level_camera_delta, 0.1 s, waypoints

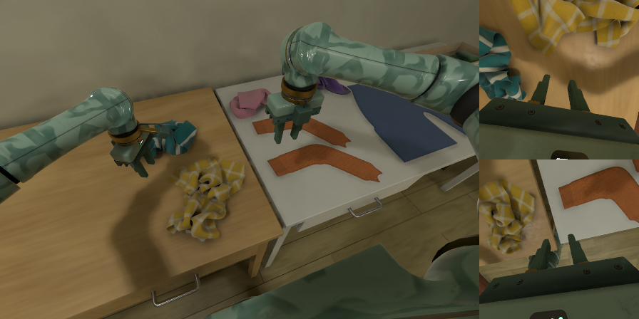R 117 378 370, 0 100 0, 94 0 33, 35. L -264 483 350, 0 100 -1, -15 -1 -99, 36. Base. Head -20 52. Camera 1399, 0 79 61, 100 0 0

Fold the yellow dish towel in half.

R499500500499499500500 L508508507501509500500 B500500500
